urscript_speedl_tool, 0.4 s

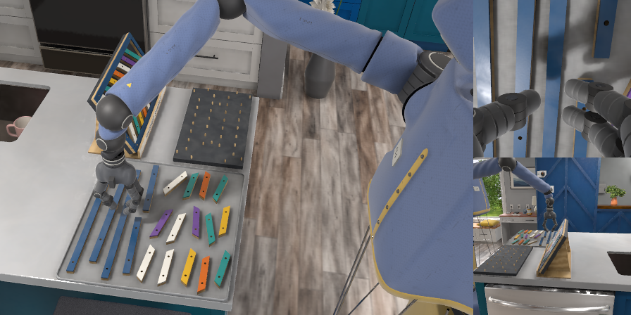R -267 1151 1027, 1 100 1, 100 -1 -7, 22, tips 0 -23 176, 15 21 178, -15 21 178. Base. Camera 2149, 4 67 74, 100 -6 0

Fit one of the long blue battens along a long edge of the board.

speedl(in_tool([-0.002, 0.002, 0.077, 0.00, 0.00, 0.00]), a=5)
rq_move(217)
set_thumb([0.000, 0.000, 0.000])
set_index([0.000, 0.000, 0.000])
set_middle([0.000, 0.000, 0.000])
set_base([0.000, 0.000, 0.000])
